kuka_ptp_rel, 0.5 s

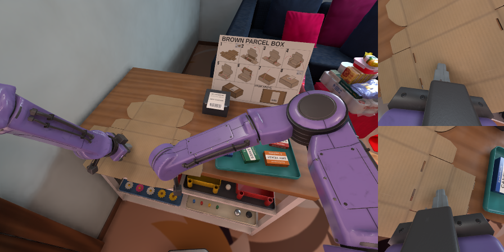R joints 103 8 65 108 -87 -95 119, 463 14 820, 53 -14 -84, 19 -94 28, 0. L joints 143 10 3 122 -14 12 -46, 525 225 820, 53 -14 -84, -66 -69 -30, 0. Torso joints 667. Base. Head -2 48. Camera 127 -3 1382, 67 -3 -74, -4 -100 0

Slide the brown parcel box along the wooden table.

R: PTP_REL {A1 1.09, A2 14.55, A3 8.20, A4 8.41, A5 -2.01, A6 8.34, A7 -8.99}
R: GRIP(23.6)
L: PTP_REL {A1 3.32, A2 6.61, A3 0.76, A4 0.96, A5 -1.72, A6 -4.96, A7 -0.42}
L: GRIP(30.1)
